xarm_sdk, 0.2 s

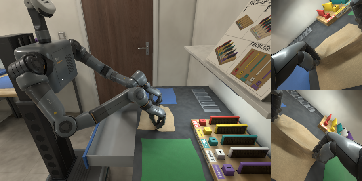R 642 -149 837, 0 1 -100, 100 -1 0, 0, tips 17 33 123, 24 48 124, 6 49 125, -13 48 121. L 643 45 838, 0 0 -100, -100 0 0, 0, tips 15 -45 120, 24 -55 125, 6 -58 122, -13 -52 121. Base. Camera 577 -812 1379, -6 89 -45, 100 4 -5
right.set_servo_cartesian([642.4, -149.0, 836.5, -179.7, -0.5, 89.4])
right.set_gripper_position(0)
right.move_thumb(17.3, 33.3, 123.1)
right.move_index(23.6, 48.2, 124.2)
right.move_middle(5.6, 49.2, 124.7)
right.move_ring(-12.6, 47.8, 121.0)
left.set_servo_cartesian([643.1, 44.9, 837.8, 179.9, -0.1, -90.2])
left.set_gripper_position(0)
left.move_thumb(15.5, -44.7, 120.4)
left.move_index(24.2, -55.1, 124.7)
left.move_middle(5.6, -57.9, 122.5)
left.move_ring(-13.0, -52.3, 121.1)
base.move(0.0, 0.0, 0.0)

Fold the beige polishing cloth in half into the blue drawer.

right.set_servo_cartesian([643.0, -149.9, 857.3, -179.7, -0.4, 89.4])
right.move_thumb(21.3, 66.7, 107.9)
right.move_index(21.5, 28.5, 113.9)
right.move_middle(5.6, 38.2, 118.7)
right.move_ring(-12.8, 47.7, 121.0)
left.set_servo_cartesian([642.7, 45.8, 858.6, 179.9, 0.0, -90.2])
left.move_thumb(20.9, -67.9, 108.3)
left.move_index(22.2, -35.0, 115.3)
left.move_middle(5.6, -53.8, 120.6)
left.move_ring(-13.1, -52.0, 121.1)
